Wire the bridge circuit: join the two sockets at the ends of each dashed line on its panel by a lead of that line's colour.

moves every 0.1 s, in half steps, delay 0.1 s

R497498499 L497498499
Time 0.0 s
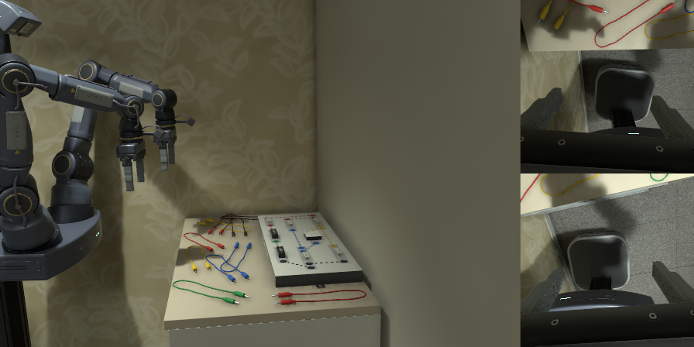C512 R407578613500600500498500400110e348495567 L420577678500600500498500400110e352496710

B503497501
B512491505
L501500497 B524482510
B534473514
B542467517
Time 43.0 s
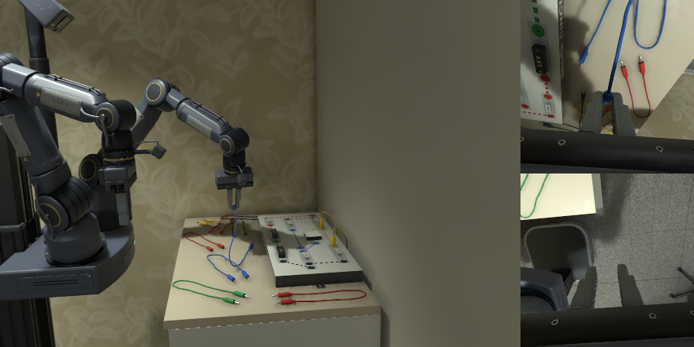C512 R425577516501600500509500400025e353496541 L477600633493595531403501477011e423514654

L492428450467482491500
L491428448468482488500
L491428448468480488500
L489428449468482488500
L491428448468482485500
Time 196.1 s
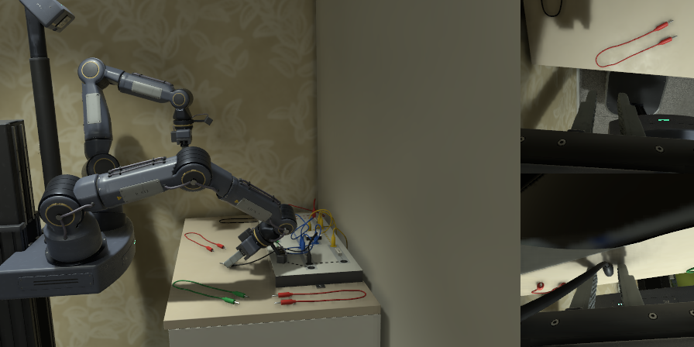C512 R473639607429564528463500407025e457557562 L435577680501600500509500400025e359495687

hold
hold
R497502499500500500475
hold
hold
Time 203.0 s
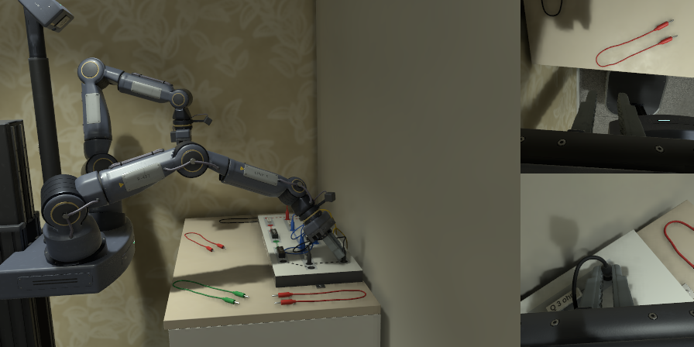C512 R557629587558576473458500409010e453554584 L434577680501600500509500400025e360495687

R487536495501502509500
R486538493
R499500498500500500500
hold
hold
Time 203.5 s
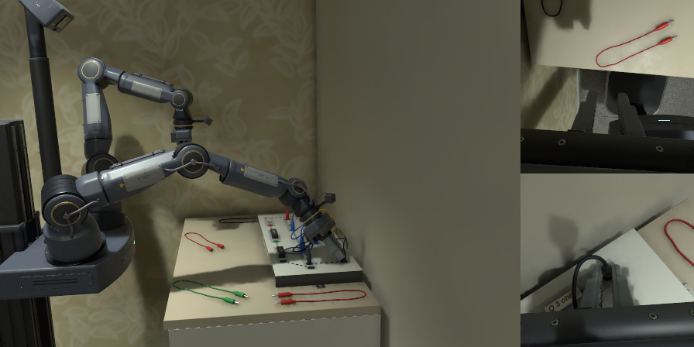C512 R557629587558576472457500410010e453555584 L435577680500600500509500400025e360495687

hold
hold
R499496498
hold
R499494498
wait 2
R499494498500500500514
hold
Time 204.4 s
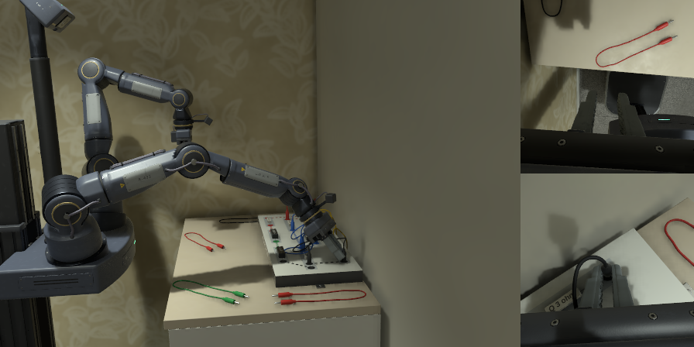C512 R557629587558577472457500410010e453555584 L435577680501600500509500400025e359495687

hold
hold
hold
hold
R490488500501498502500
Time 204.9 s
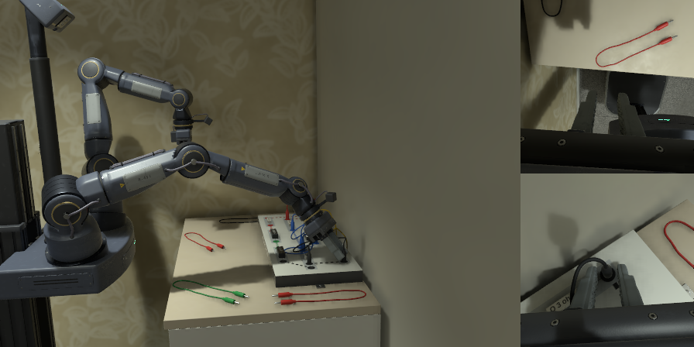C512 R557629587558577472457500410024e453554584 L435577680501600500509500400025e359495687

R477464501503496505500
R457440500506492508500
R435428493505490511500
R421428484505490514500
R413434472506490515500
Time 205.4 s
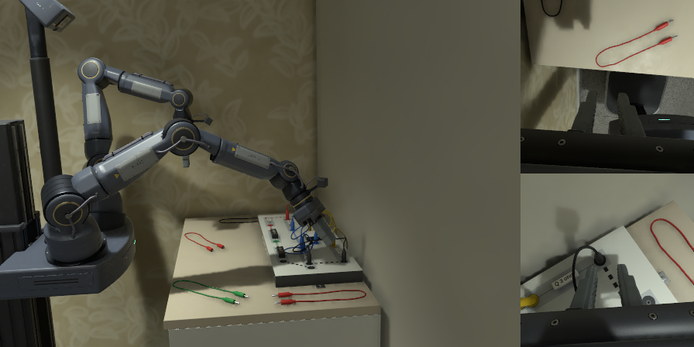C512 R547616586554581478463500407024e448538580 L435577680500600500509500400025e359495687

R408442464506488515500
R403450457506488515500
R401456454506490515500
R402462448503492515500
R401466447503490515500
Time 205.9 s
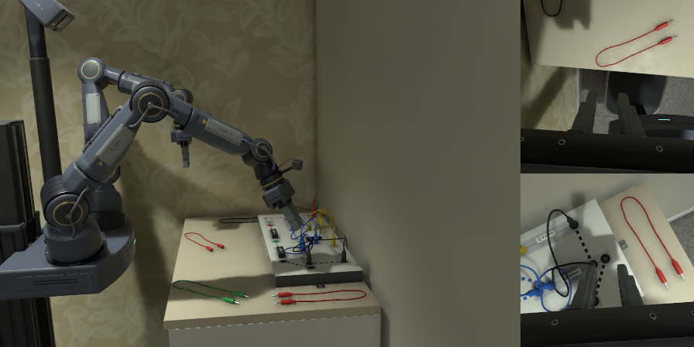C512 R523602576545588487472501404024e432514565 L435577680500600500509500400025e359495687

R400470445503490515500
R401472444503490515500
R404476444503490515500
R402476441502492513500
R402478441502492513500
